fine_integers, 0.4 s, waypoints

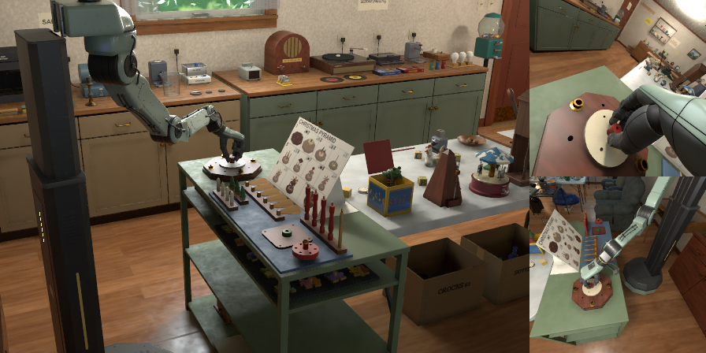R 699 442 868, 6 3 -100, 99 8 6, 14, tips 20 37 149, 31 70 151, 8 69 150, -14 52 67. Base. Camera -416 -1707 1772, 47 79 -38, 86 -51 1
69933,44158,86803,21062,22953,939,1391,1958,3677,14884,3114,7010,15083,766,6946,14970,-1364,5206,6743,0,0,0

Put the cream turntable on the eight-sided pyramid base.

69975,44215,86641,21061,22954,927,3129,1950,2750,14826,3037,8279,14947,768,8084,14972,-1364,5056,7243,1,0,0
